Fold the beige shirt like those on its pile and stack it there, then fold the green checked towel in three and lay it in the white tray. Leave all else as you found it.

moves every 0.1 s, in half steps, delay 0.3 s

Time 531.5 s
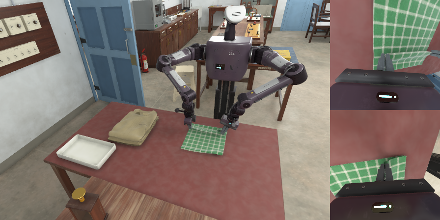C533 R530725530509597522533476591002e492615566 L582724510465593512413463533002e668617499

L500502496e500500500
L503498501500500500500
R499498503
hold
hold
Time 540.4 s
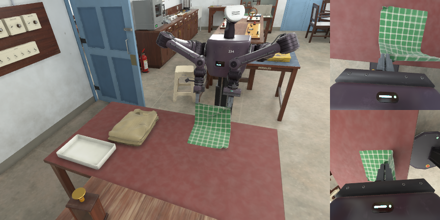C533 R545688556491597477532525591002e492584595 L598688538488597477406496534002e657580520

R511536524509500497500 L512536521508502499500
R508536516509500497500 L507536512511502502500e515526490
R507536512511500496500 L505536507513500501500
R505534507511500496500e498534490 L503536503513500501500
R500530496511500496500e490540497 L500532494510502505500
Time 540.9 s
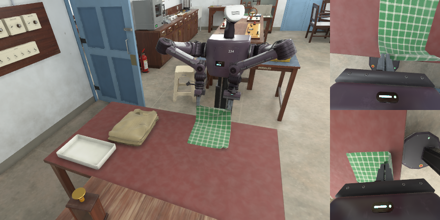C533 R548699563494599484533517593002e491592591 L600698544488598486406494534002e655587517

R494528483511500496500e493534498 L495526481509502507500e546538492
R492526477513500495500 L493524475507500508500e557548492
R494524477513500495500 L493526475507500508500e547542495
R494524477511500496500 L493526475507500508500e544540499
R492524477511500496500 L493524475507502508500e543544501
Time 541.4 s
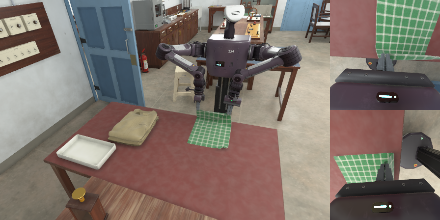C533 R547707561498600496533505594002e490601589 L599707541484599496407486533002e665598514

R488526474513500495500 L490526474508502510500
R487528471513500495500 L489528470508500510500e531538503
R489528470513500495500 L489528466506500511500e532542505
R488528468512500493500 L491528465506500511500
R489528470512502493500 L493528469506500511500
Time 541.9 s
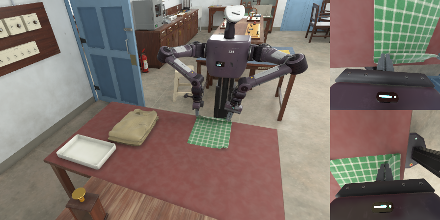C533 R545715553503600508533491594002e493605584 L597715534476597504409476533002e675609515

R489526470513502495500 L488526468506502511500
R487524471513500495500 L489526470508502510500
R488522473513500495500 L491522471508502510500
R490520472511500496500 L491520471507500508500
R491518476511500496500 L492518473507500508500
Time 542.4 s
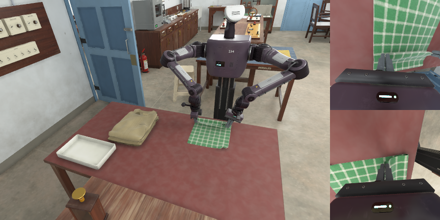C533 R541723544509597521533477592002e499611577 L594723524466593511412464531002e679616516

R493510488 L494508485
R497502497 L499500496
R499498503
L501498504
hold
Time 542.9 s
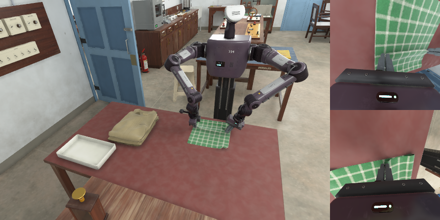C533 R540727538512595529532469589002e504614572 L592727519461591516414458530002e679618516

hold
hold
L499500503
hold
hold
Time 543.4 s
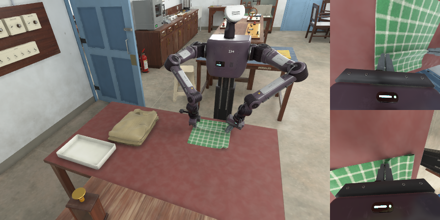C533 R540727538512595528532469590002e504614572 L592727519461591516414458530002e679619516

hold
R497502497 L500502496
R495506493500500500514 L498506490501500502514
R497506492500500500510 L500504494501500502510
R499500496500500500520 L504500499500500500520
R497498499 L506498500
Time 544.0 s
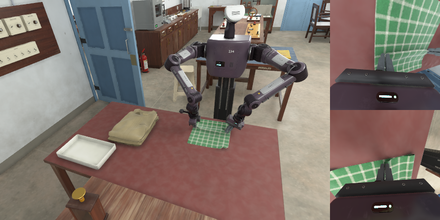C533 R539727538512595528532469590002e505615571 L592727518461591516414458530002e679619516

R499498496 L506498500
hold
hold
hold
R498498501 L501498502
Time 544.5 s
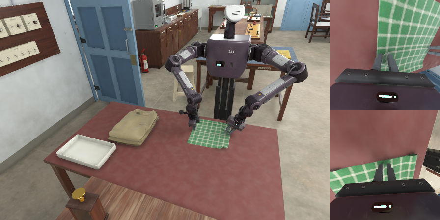C533 R539728536512595528532469590015e506615571 L593728517461591516414458530022e680619516

R495488493 L510488498
R492476484 L521476494
R490462474 L529466491
R487456471 L533460490
R490470480 L521472494
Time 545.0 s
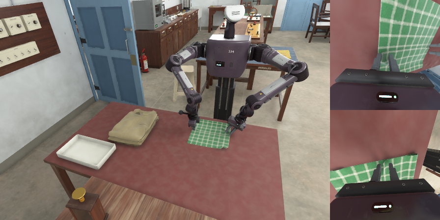C533 R538725534512595528532469590022e507614570 L595726516461591516414458530022e682617517

hold
hold
hold
hold
hold
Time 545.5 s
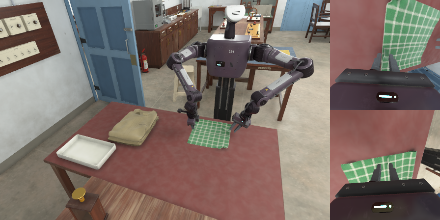C533 R536719529512595529532469590022e508611569 L600720514461591516414458530022e687614519

hold
L499498503
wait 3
R499498498 L497498497499494498500e486492492
R497498492498500501503e514494491 L493498492500488496500e483498494
R495498491496498501500e512494491 L491498488502484495500e487500494
R497498491496498501500 L491498486502480495503
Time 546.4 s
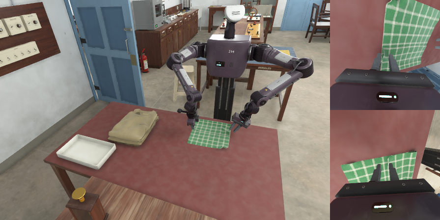C533 R536720529512595529532469590022e508611569 L599720514461591516414458529022e686614518

R496500489494500502500 L489496483502478493500
R495498487494500502500 L489498483504476492504
R493498486494500502500 L487498483504474492500
R492498484494500502500 L487498481502474493505
R494498483494500502503 L486498480502472493500
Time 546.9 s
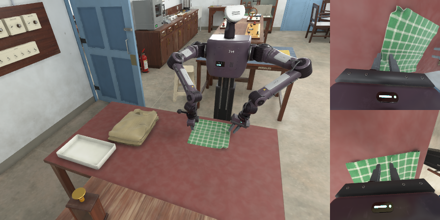C533 R535720525510596525532473591025e509610568 L597720510464592511408462512022e683614517

R494498483494500502504 L485498478503470490500
R493498481494500502500 L485498478505470490500
R490498480494500502505 L483498478503468490503
R492500479493500505500 L485498476503468490500
R492498479493500505500 L485496476503468490500
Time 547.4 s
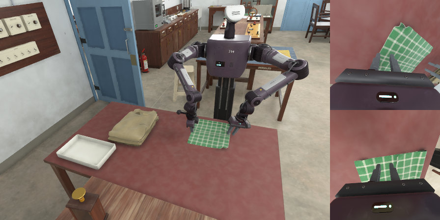C533 R533719520509598520532478592026e511610567 L593720503469595505406470485027e677615515

R493498481492500503500 L485496476503466490500
R491498482492502503503 L485498476505466490503
R490498480494502502500 L485498476505466490500
R492498479494500502500 L485498476503466490500e451500495
R492498479492500503500 L485498478503468490500
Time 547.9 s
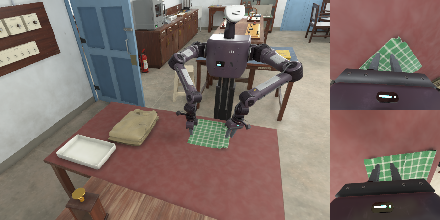C533 R531719513506599514533485593033e512610566 L589720496477597500413479455033e668617513

R493498481492500503503 L485496478503468490503
R494496483494500502500 L486496480503470490500
R494498483494500502500 L486496480503470490500
R494498483494500502500 L487496481504472492500
R494498483494500502500e508518493 L489498483502474493500
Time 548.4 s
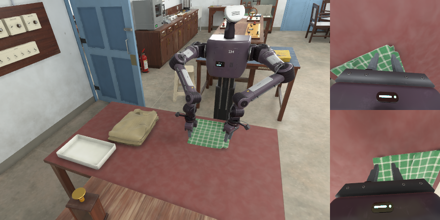C533 R528719507503600509534491594036e514611565 L584719489487599498430489429036e656618512

R494498485494500502500e509514495 L490498485502474493500
R495498487494500502503e511508494 L490498485504476492503
R496496489494500502500 L491496486502478493500
R497498491496500501504 L491496488502480493504
R497498491496500501500 L494498489502484495500
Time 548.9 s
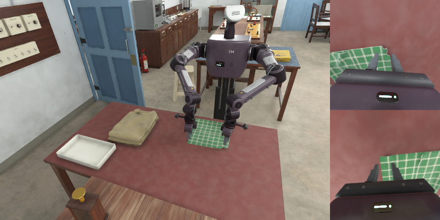C533 R527719502502600504534496594036e515613565 L581719483495600499451496413036e645619513

R497498492 L495498491500486496500
R499498496 L499498496
L501498502500496500500
R501498504499500503500
hold
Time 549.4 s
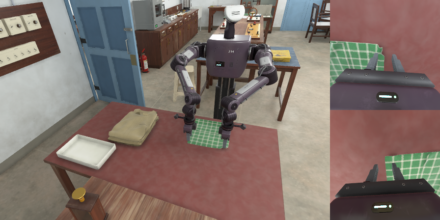C533 R525719498501600501534499594040e516613564 L578719480500600500466500406040e637621515

hold
hold
R501510504 L503512503
R500524506502500499500 L506524504502502499500
R501528508 L508528505
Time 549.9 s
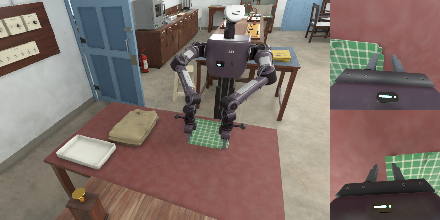C533 R525719498500600500534500594040e516613564 L578719480500600500467500406040e638621515

R500526506502500499500e515536494 L508526504502500499500
R500526506502500499500 L507526506
R503526508502500499500 L505526507502500499500
R502526506 L505526507
R501524504 L504522505
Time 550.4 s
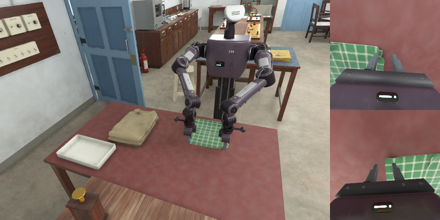C533 R525726499500600502534498594040e518620564 L580726480501600502466502406040e636625516

R501512502 L503512501
R501502504
hold
hold
hold
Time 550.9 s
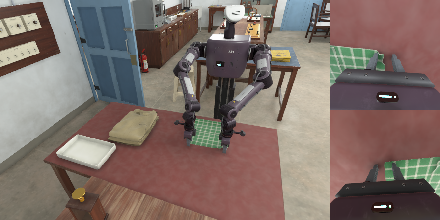C533 R525731499500600503534497594040e520623563 L580731480501600503466503406040e634628518

R501500504500500500495 L501500504500500500495
hold
hold
hold
hold
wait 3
